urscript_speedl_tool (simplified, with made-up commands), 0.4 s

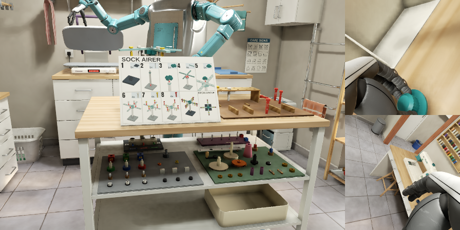R -658 -104 1927, 0 100 0, -59 0 -81, 96, tips 15 -12 123, 21 106 124, 4 106 125. L 110 302 1356, 1 100 1, 16 -1 99, 25, tips 14 -26 124, 24 -65 125, 6 -67 125. Base. Camera 1208, 1 27 96, 100 -2 0

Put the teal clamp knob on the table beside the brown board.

right: speedl(in_tool([0.000, 0.000, 0.000, 0.00, 0.00, 0.00]), a=5)
right: rq_move(0)
right: set_thumb([0.000, 0.000, 0.000])
right: set_index([0.000, 0.000, 0.000])
right: set_middle([0.000, 0.000, 0.000])
left: speedl(in_tool([0.000, -0.001, 0.017, 0.00, 0.00, 0.00]), a=5)
left: rq_move(182)
left: set_thumb([-0.001, 0.038, 0.008])
left: set_index([0.002, -0.015, 0.003])
left: set_middle([0.001, -0.029, 0.007])
set_base([0.000, 0.000, 0.000])
